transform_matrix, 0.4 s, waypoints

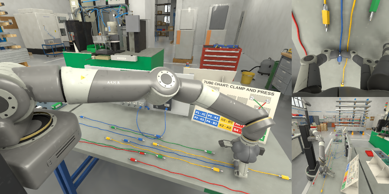R 354 -688 788, 3 -1 -100, 99 -13 3, 2, tips 0 -15 158, 30 124 157, 0 11 160, -30 123 158. Base. Camera -166 -378 1392, 87 19 -45, 21 -98 -2
matrix: 0.131 0.991 0.033 0.354 0.991 -0.131 -0.006 -0.688 -0.002 0.033 -0.999 0.788; gripper: 0.002; thumb: 0.000 -0.015 0.158; index: 0.030 0.124 0.157; middle: 0.000 0.011 0.160; ring: -0.030 0.123 0.158
base: 0.000 0.000 0.000

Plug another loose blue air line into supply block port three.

matrix: 0.131 0.991 0.033 0.354 0.991 -0.131 -0.006 -0.688 -0.002 0.033 -0.999 0.792; gripper: 0.000; thumb: 0.000 0.000 0.149; index: 0.030 0.111 0.167; middle: 0.000 -0.011 0.145; ring: -0.030 0.111 0.168
